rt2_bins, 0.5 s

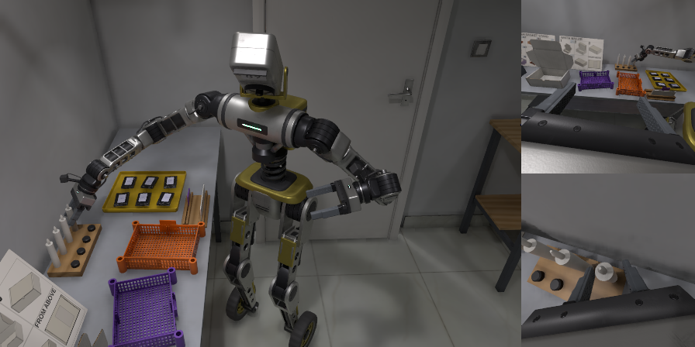R 513 -534 84, 59 -27 -76, -43 -90 0, 50. L 275 310 345, 56 -79 -27, -83 -54 -14, 110. Base. Camera 1125 687 1070, -70 -45 -56, -54 84 -1

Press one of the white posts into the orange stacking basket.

0 128 127 129 128 129 128 255 128 128 128 128 128 128 0 128 128 128
